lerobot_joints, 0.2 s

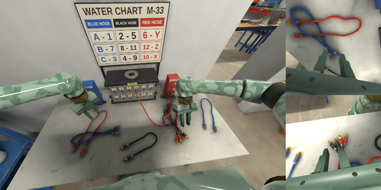R joints 80 49 -98 102 141 -118 -94, 333 -262 97, -56 -6 -83, -12 99 1, 23. L joints 88 51 -96 108 119 -92 133, 421 213 132, -12 -14 -98, 76 -65 0, 32. Torso joints 365. Base. Camera 135 -9 580, 66 -8 -75, -12 -99 0
{"right_j1.pos": 80.3, "right_j2.pos": 49.3, "right_j3.pos": -98.3, "right_j4.pos": 102.2, "right_j5.pos": 141.0, "right_j6.pos": -118.3, "right_j7.pos": -94.1, "right_grip.pos": 21, "left_j1.pos": 87.8, "left_j2.pos": 51.4, "left_j3.pos": -96.1, "left_j4.pos": 108.3, "left_j5.pos": 119.1, "left_j6.pos": -91.6, "left_j7.pos": 132.5, "left_grip.pos": 29, "t1.pos": 364.9, "forward.pos": 0.0, "left.pos": 0.0, "turn_left.pos": 0.0}

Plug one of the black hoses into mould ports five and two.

{"right_j1.pos": 77.0, "right_j2.pos": 46.1, "right_j3.pos": -99.7, "right_j4.pos": 105.3, "right_j5.pos": 134.4, "right_j6.pos": -122.9, "right_j7.pos": -100.3, "right_grip.pos": 21, "left_j1.pos": 87.8, "left_j2.pos": 51.4, "left_j3.pos": -96.1, "left_j4.pos": 108.3, "left_j5.pos": 119.1, "left_j6.pos": -91.6, "left_j7.pos": 132.5, "left_grip.pos": 29, "t1.pos": 364.9, "forward.pos": 0.0, "left.pos": 0.0, "turn_left.pos": 0.0}
